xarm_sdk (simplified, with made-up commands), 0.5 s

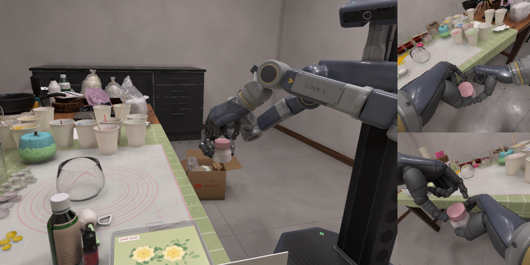R 538 4 39, 4 80 -59, 100 0 6, 47, tips 16 15 124, 25 78 125, 6 77 125, -10 43 56, -22 42 51. L 539 9 93, -13 -38 -92, -95 31 0, 38, tips 15 -12 124, 15 -86 125, 6 -44 74, -10 -40 66, -22 -39 59. Camera 805 706 321, -26 -92 -28, -96 26 2
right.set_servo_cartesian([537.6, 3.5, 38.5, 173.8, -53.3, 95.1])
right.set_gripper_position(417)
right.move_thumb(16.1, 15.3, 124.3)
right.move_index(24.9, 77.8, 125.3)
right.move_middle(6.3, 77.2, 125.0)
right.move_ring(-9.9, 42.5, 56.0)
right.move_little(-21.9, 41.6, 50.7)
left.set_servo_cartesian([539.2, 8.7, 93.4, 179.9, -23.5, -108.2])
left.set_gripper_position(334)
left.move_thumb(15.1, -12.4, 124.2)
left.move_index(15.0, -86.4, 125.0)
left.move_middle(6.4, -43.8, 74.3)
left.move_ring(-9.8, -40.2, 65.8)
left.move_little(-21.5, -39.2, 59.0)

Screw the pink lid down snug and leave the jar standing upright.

right.set_servo_cartesian([538.3, 2.3, 39.0, 173.6, -53.3, 95.2])
right.set_gripper_position(286)
right.move_thumb(18.8, 50.3, 114.4)
right.move_index(22.5, 59.5, 121.8)
right.move_middle(5.9, 60.0, 119.5)
right.move_ring(-10.0, 42.7, 55.7)
right.move_little(-21.5, 41.7, 50.6)
left.set_servo_cartesian([539.1, 4.0, 100.3, 180.1, -17.7, -84.1])
left.set_gripper_position(312)
left.move_thumb(15.0, -12.3, 124.1)
left.move_index(14.6, -81.4, 124.8)
left.move_middle(6.4, -44.0, 73.7)
left.move_ring(-9.9, -40.2, 66.0)
left.move_little(-21.4, -39.2, 59.5)
